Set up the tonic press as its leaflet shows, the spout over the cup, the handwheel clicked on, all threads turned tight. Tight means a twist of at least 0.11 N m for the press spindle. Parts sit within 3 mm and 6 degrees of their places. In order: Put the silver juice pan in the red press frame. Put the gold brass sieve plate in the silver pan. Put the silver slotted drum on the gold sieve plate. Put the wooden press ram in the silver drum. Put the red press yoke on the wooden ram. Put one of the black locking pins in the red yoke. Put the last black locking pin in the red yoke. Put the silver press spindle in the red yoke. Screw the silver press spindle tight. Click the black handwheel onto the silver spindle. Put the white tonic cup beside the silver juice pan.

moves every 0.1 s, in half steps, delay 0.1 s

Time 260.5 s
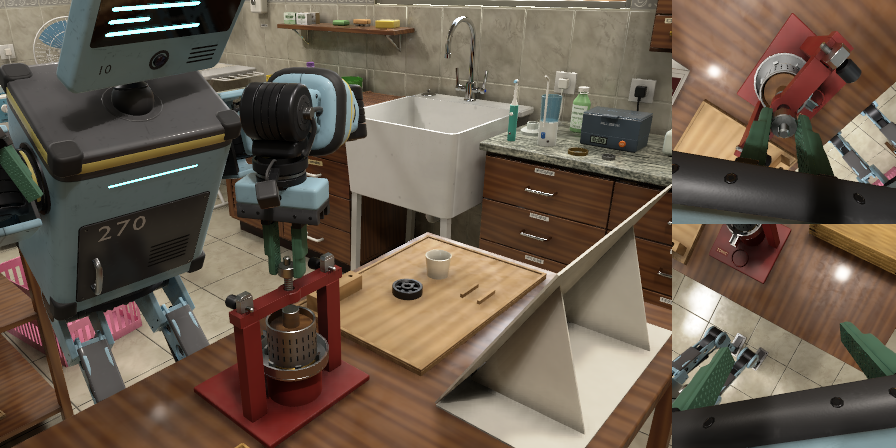C523 R399567419543590498495501400110e314563407 L481596429501600500414501551024e499558502

L500506504500610500500
L502506504502610500500e502508498
L502506502502608500500
L502506502502610500500
L502506502500610500500e504506502
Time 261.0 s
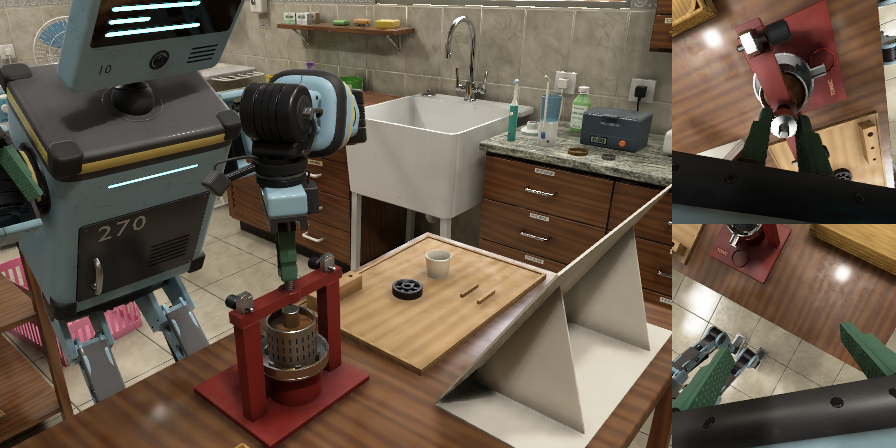C523 R399567419543590498495501400110e314562407 L480596429501600500500500600024e499560501

L502506502500610500500
L502506502500610500500
L502506502500610502500e504506502
L502504502500610502500
L502504502500608500500
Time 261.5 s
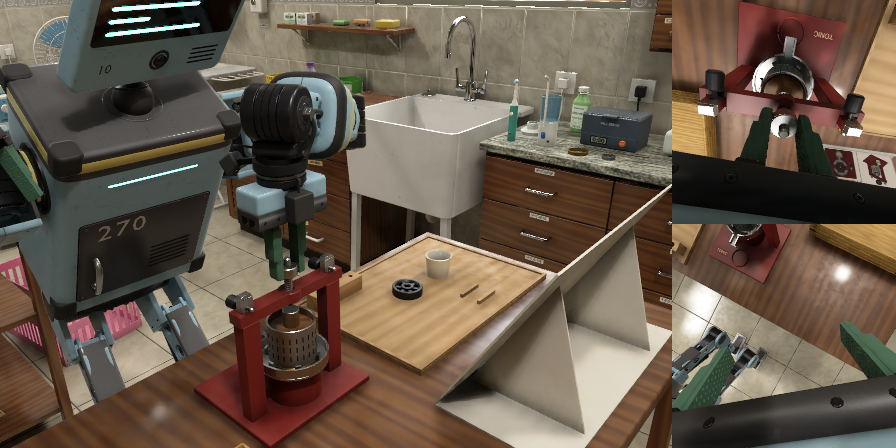C523 R399567419543590498495501400110e314563407 L481596429501600501586499550024e499561501

L500504502500602500510
L500504502500564500500e502498502
hold
L502498500500504500500
L500498500500494502500
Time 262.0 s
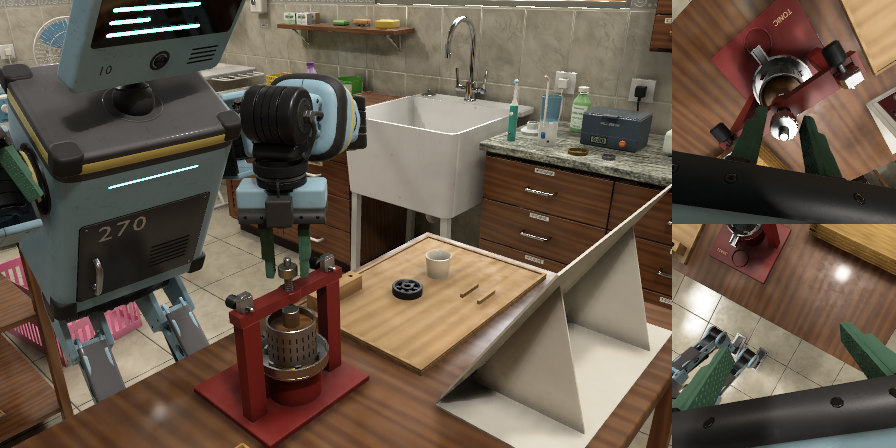C523 R399567419543590498495501400110e314563407 L481596429501600501600499494034e499561501

L500500500500454500500
L502502500500412500500
L500500500500394500500
L500500500500392500500e500492502
L500500500500392500500
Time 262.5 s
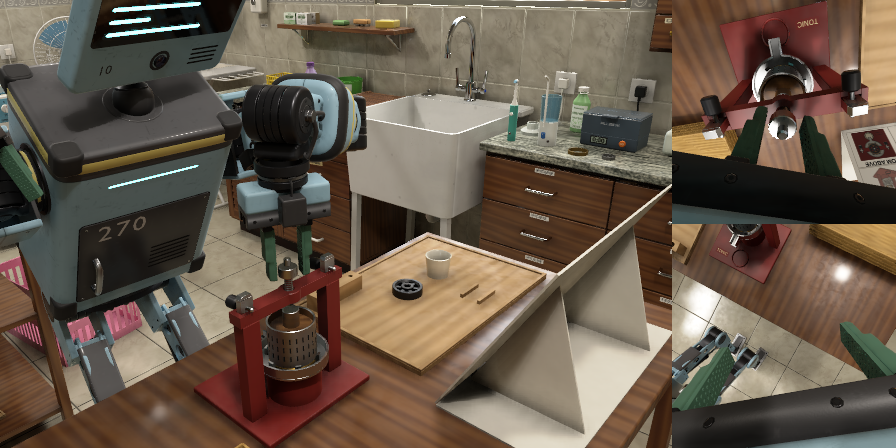C523 R399567419543590498495501400110e314563407 L481596429500600501583499556034e499561502

L500498500500392500500
L500500500502392500500
L500500500502392500500e498494502
L500500500500390500500
L500500500500390500500e500490504
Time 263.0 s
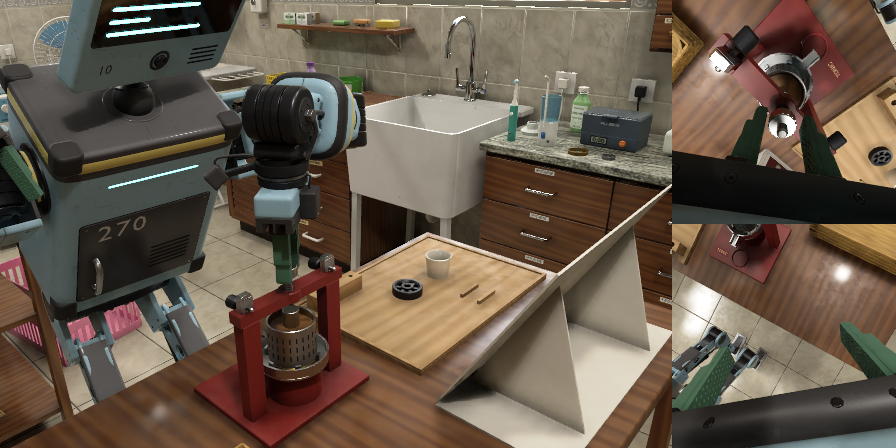C523 R399567419543590498495501400110e314563407 L481596429501600501495499600034e499559502

L500500500500392500500
L500500500500392500500
L500500498500392500500
L500500500500392500500e498488500
L498500500500392500500
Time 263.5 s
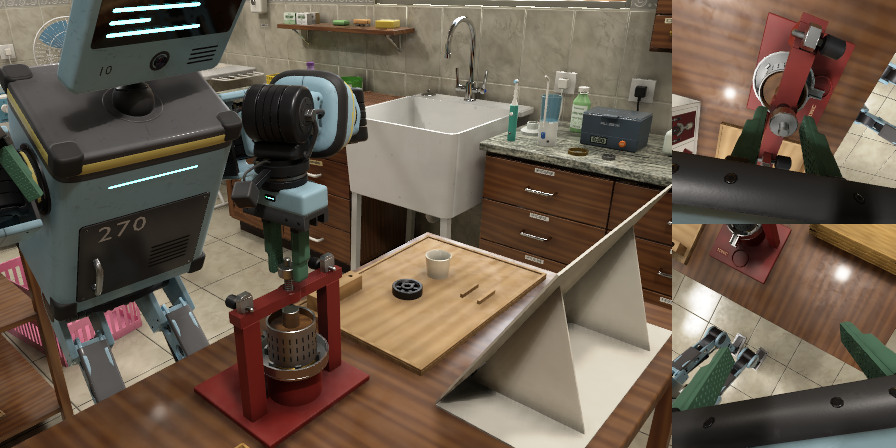C523 R399567419543590498495501400110e314563407 L481596429501600501412500547034e499558502

L500500500500392500500
L500500500500392500500e498492500
L500500500500390500500
L500500500500390500500
L500500500500392502500e498490502
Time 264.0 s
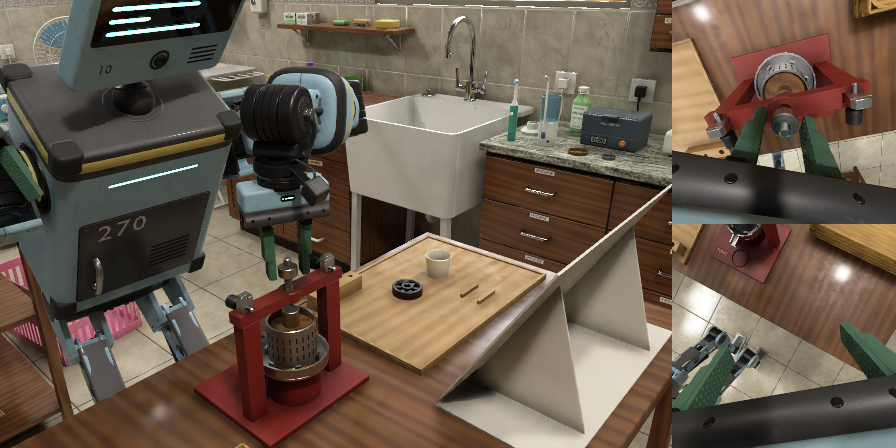C523 R399567419543590498495501400110e314562407 L481596429501600500415501448034e499556503

L500500500500392502500
L500500500500392500500
L500500500500392500500e498490502
L500500500500392500500
L500498500500390500500
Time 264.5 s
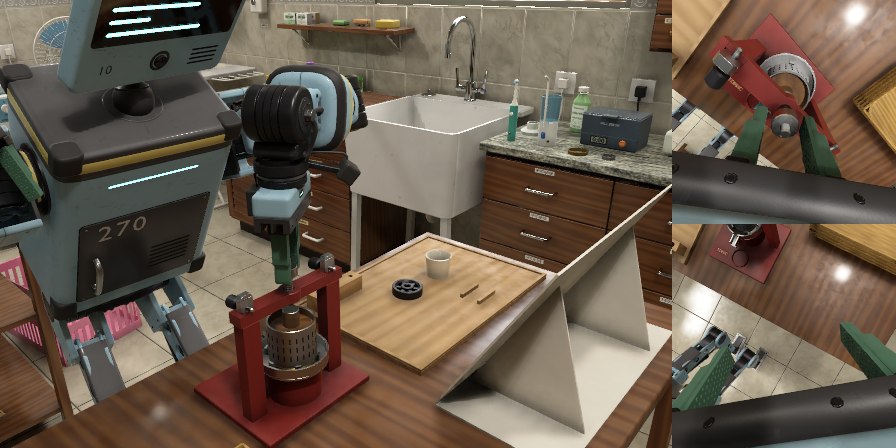C523 R399567419543590498495501400110e314563407 L481596429501600501501501400034e498553503

L500498500500390500500e496486502
L500500500500392500500
L498500500500400500500
L500500500500438500500
L500500500500478500500
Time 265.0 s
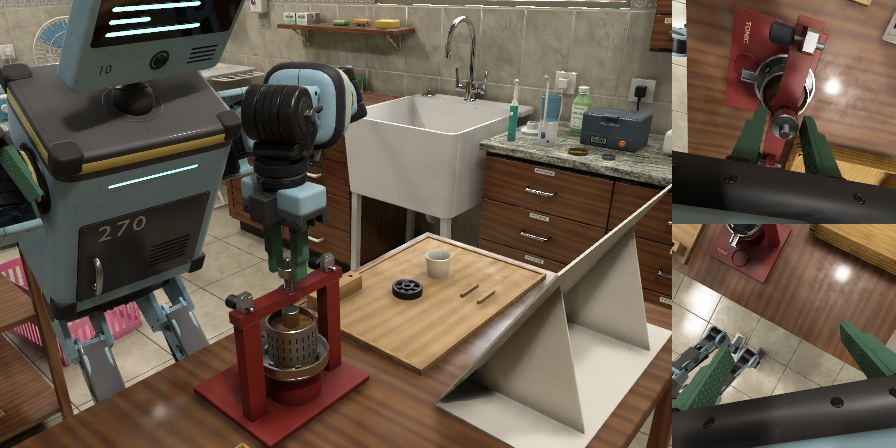C523 R399567419543590498495501400110e314563407 L481596429501600501583500444034e497551504

hold
L500500500
hold
hold
L500500502500500502465
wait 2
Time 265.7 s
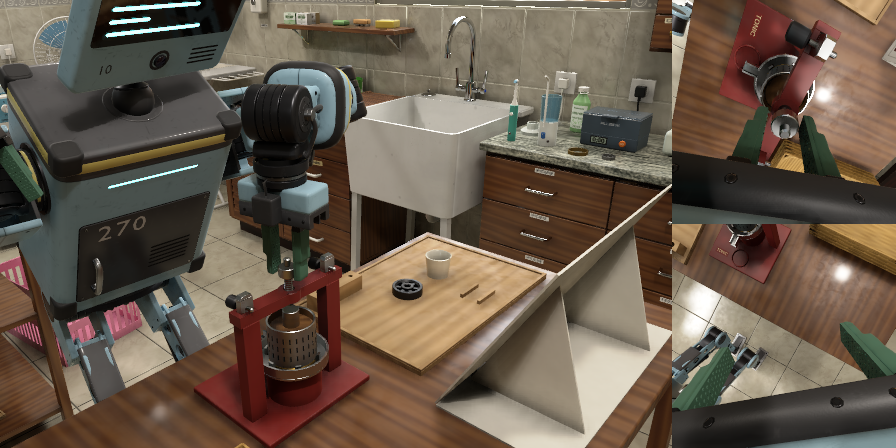C523 R399567419543590498495501400110e314563407 L481596429500600501585500448025e498551504

hold
L500500500500508500500e498496500
L500502500500548500500e498498500
L500502500500588500500
L500504502500604500500
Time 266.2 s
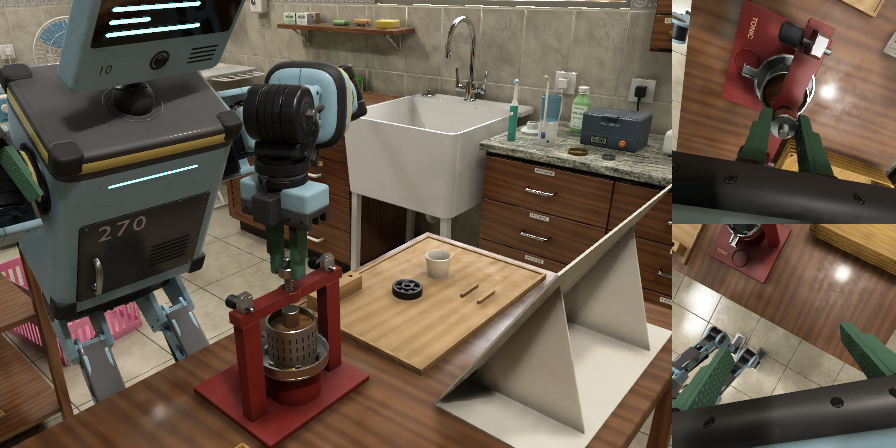C523 R399567419543590498495501400110e314563407 L481596429500600501570500429025e497551504

L500504502500608500500
L500504502500610500500e506512502
L500506502500610502500
L500506502500610502500e504508500
L500506502500610502500
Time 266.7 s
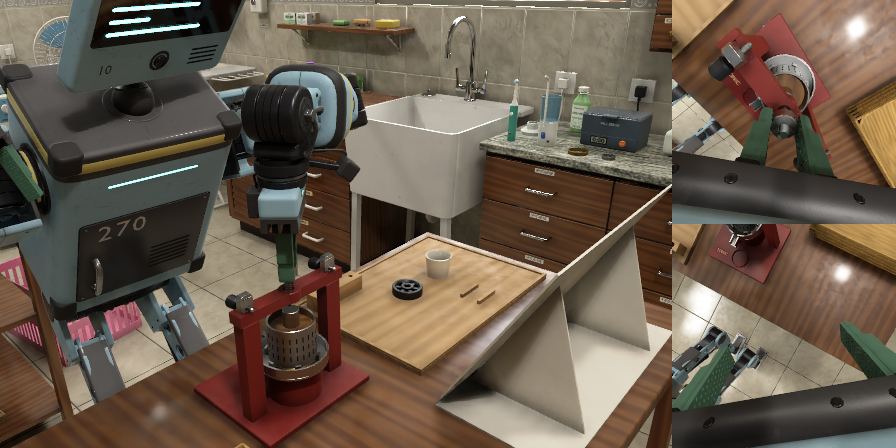C523 R399567419543590498495501400110e314563407 L481596429501600501475501403025e498554503

L500506504500610500500
L500506504500610500500
L500506504500610502500e504508498
L500506504500610502500
L500506504500608502500
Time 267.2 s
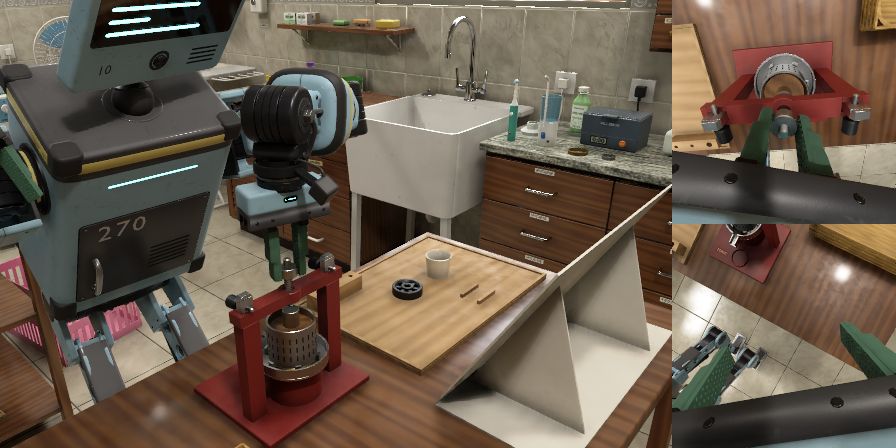C523 R399567419543590498495501400110e314563407 L481596429501600501404501473024e499556502

L500506504500608502500
L502506504500610502500e506508504
L502506506502610502500
L502506506502610500500
L502506504502610500500e502508502
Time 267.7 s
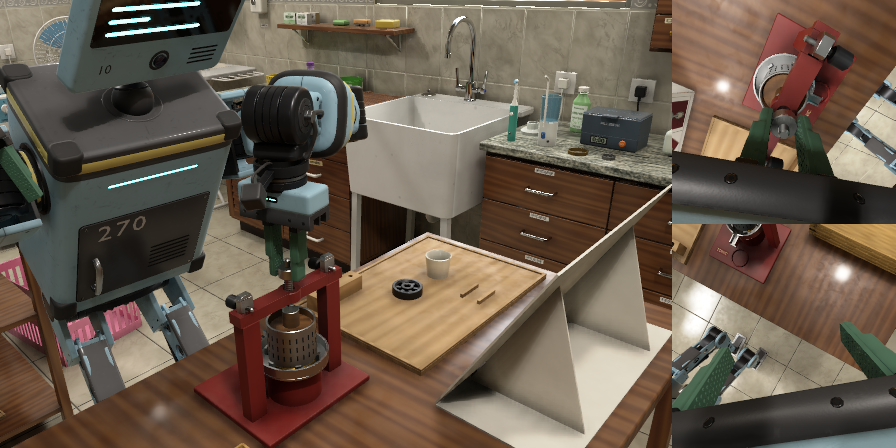C523 R399567419543590498495501400110e314563407 L480596429500600500427500569024e499559502

L502506504500608500500
L502506504500608500500
L504506504500610500500e504506500
L504506504500610500500
L504506504500610500500
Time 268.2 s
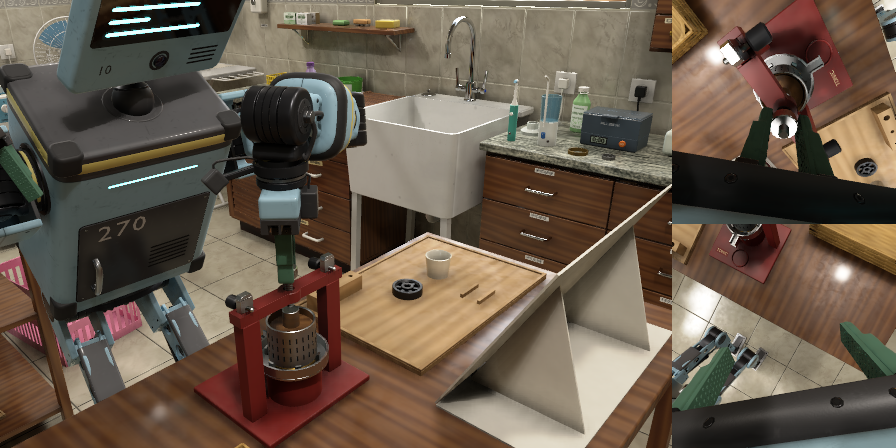C523 R399567419543590498495501400110e314563407 L480597429501600500522499598024e499560502

L504504504500610500500
L502504502500608502500e502502502
L502504502500608502500
L502502502500610502500
L502502502500602502510
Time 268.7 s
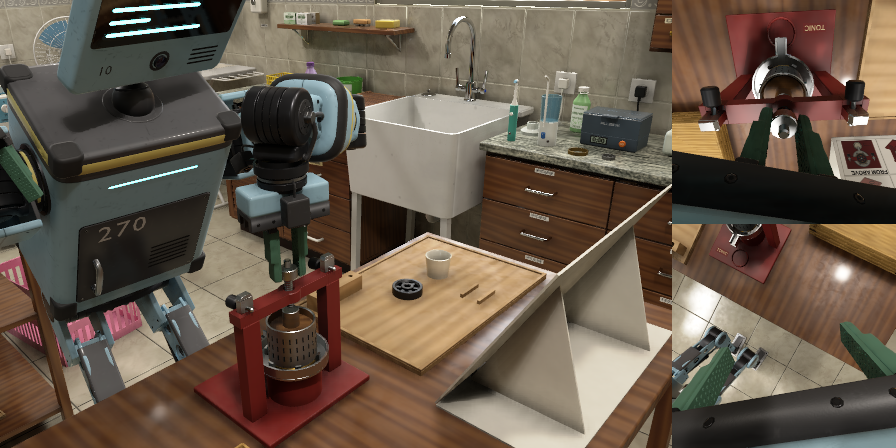C523 R399567419543590498495501400110e314563407 L481597429501600501595499531024e499562501

L502502502498564502500
hold
L500500500500502500500
L500500500500492500500
L500500500500456500500e500492500
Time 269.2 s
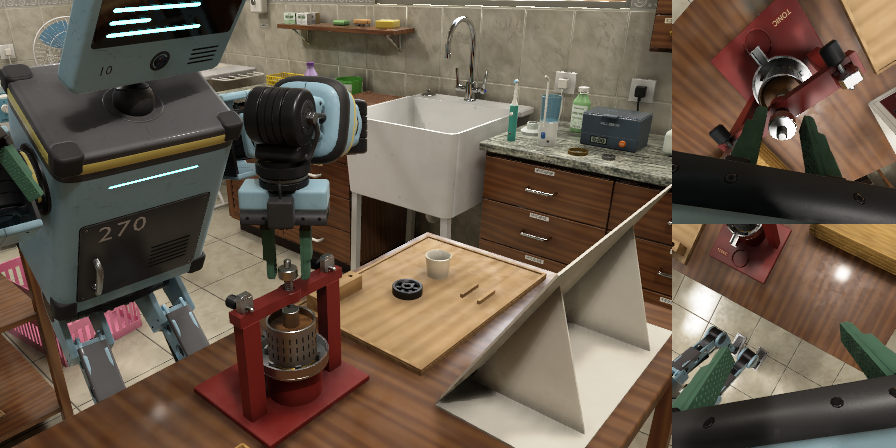C523 R399567419543590498495501400110e314563407 L481597429500600501600500493034e499563501

L500500500500416500500
L500500500500400500500
L500500500502396500500e498492502
L500500500502396500500
L500498500500396500500
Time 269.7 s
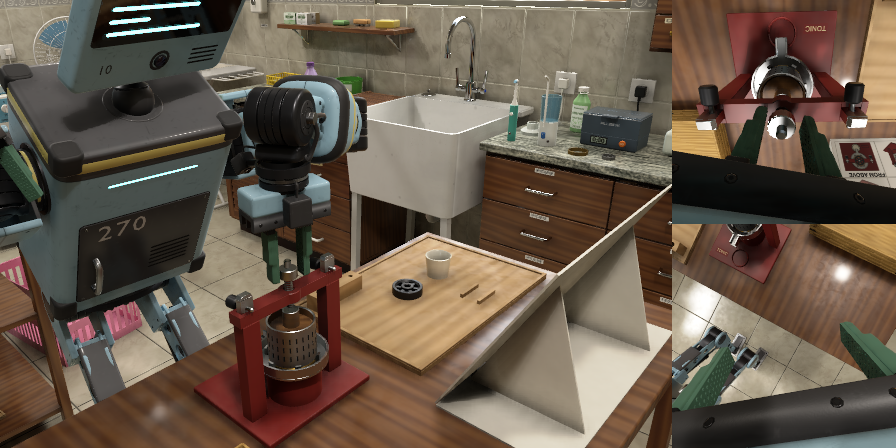C523 R399567419543590498495501400110e314563407 L481597429500600501573499568034e499561502

L500500500500396500500
L500502500502396500500e498492500
L498500500502396500500
L500498500500396498500
L500500500500396498500
